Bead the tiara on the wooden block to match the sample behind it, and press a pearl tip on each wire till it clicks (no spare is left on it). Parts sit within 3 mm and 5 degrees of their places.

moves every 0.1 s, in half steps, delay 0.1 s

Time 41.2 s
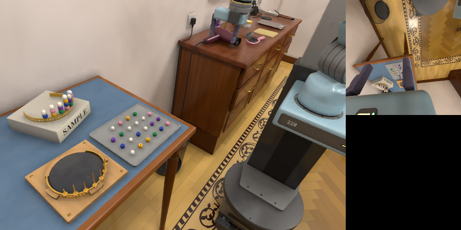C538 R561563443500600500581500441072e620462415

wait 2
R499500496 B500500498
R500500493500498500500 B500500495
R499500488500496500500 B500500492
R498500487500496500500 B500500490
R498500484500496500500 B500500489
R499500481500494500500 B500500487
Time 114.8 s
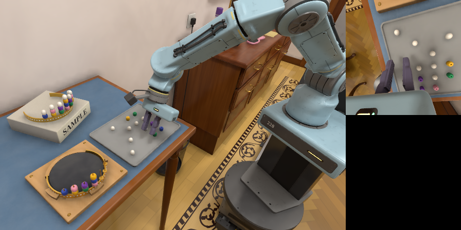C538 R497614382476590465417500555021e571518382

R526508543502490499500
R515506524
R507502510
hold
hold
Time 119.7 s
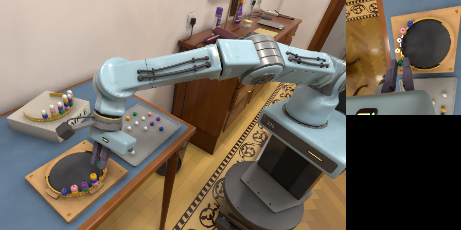C538 R469608337479591464414500551013e559550374

R499514498
R500516500500500500500
R500526503
R500536500
R500534500
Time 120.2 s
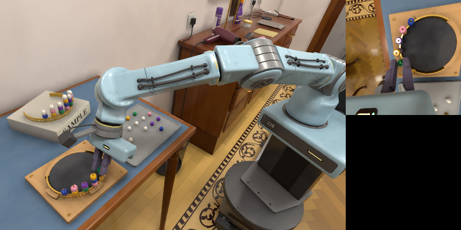C538 R469614337478591463414500551013e558553373

R500524500
R500510500
hold
hold
R500500500500500500510
R500500500500500500507
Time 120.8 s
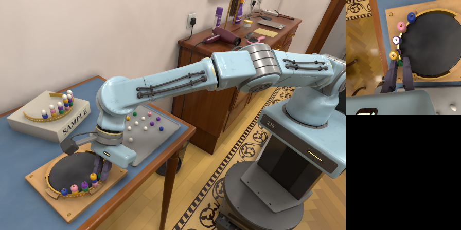C538 R469617337478591463414500551013e558554373

hold
hold
R500498500
R498492501
R498480504
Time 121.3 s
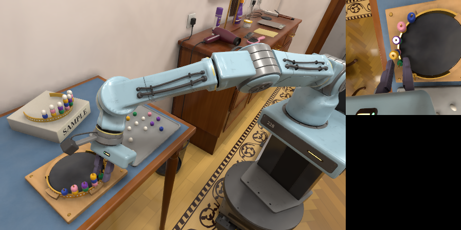C538 R469617337478591463414500551020e558554373

R503456515
R512442531
R524460554500502500500
R533490573
R539506585500502500500
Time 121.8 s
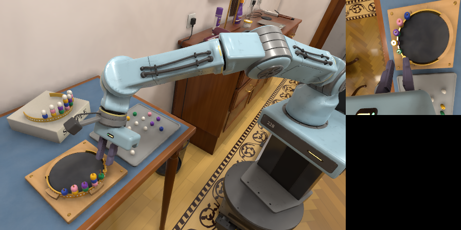C538 R472607346478590463414500551020e563538374

R541512591500502500500
R543514597
R543516597502502499500
R543516597502504499500
R543516597
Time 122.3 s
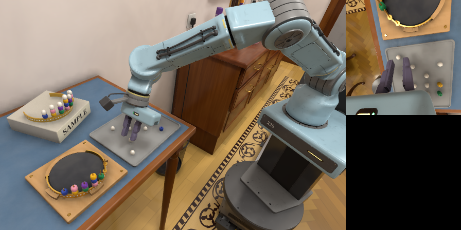C538 R484611371477590464415500553020e567524381

R542516596499502498500
R542516596e498478536
R537514586500502500500
R533514573
R522508551502502499500
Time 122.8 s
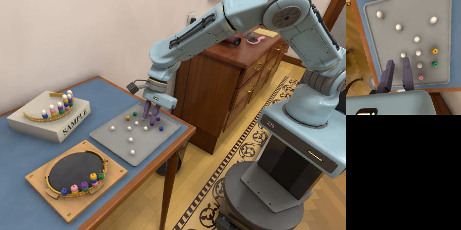C538 R495615396476590464416500555020e567518390

R514504529
R507502513
R502502506
hold
hold
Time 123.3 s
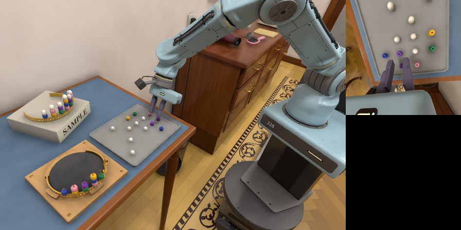C538 R498616402477591465417500555020e566517392

hold
R495514494
R493526487
R492532486
R493528487498502501500
R496524491
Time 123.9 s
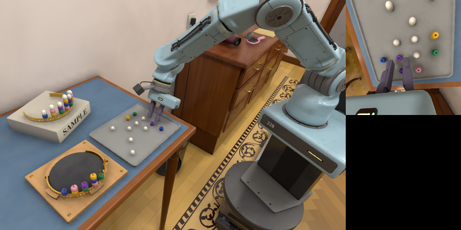C538 R496621399477591465417500555020e564522391

R498514494500500500500
R499506496
hold
hold
R501500502500500500489
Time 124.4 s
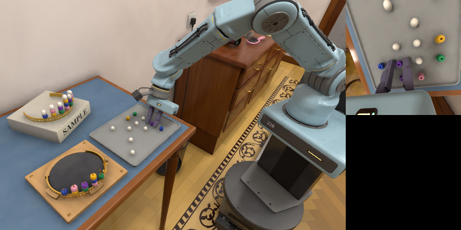C538 R496624398477591465417500556020e563523390

hold
R500500500
hold
hold
R500500500500500500494
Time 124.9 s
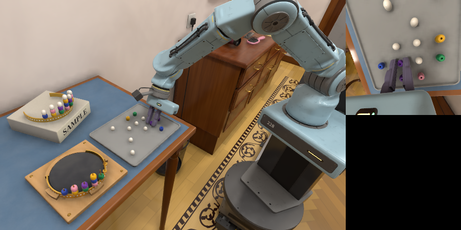C538 R496624398476591465417500556013e563523390

hold
hold
R498484497
R493470487
R481466457
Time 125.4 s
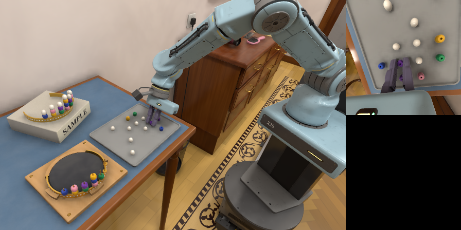C538 R495622397476590465417500556013e564522390

R467470427
R459472409
R457472405
R458472407
R457472405
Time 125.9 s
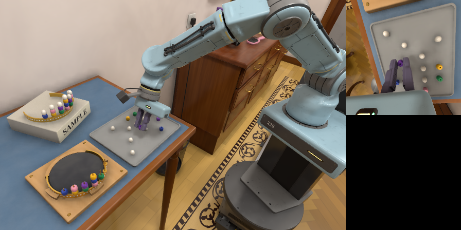C538 R486614377477591465417500556013e566525380

R457472405
R457472405
R457472405
R459474409
R464478420
